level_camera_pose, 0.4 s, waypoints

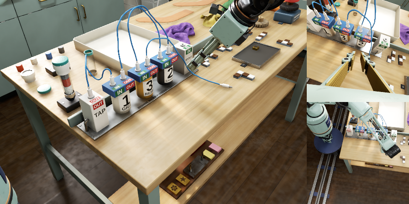R 128 498 865, -48 82 32, 52 -3 85, 23. Camera 641, -3 61 79, 100 5 0
R532624466452582532552497585023

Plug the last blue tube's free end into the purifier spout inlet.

R551632474487599506542500591023
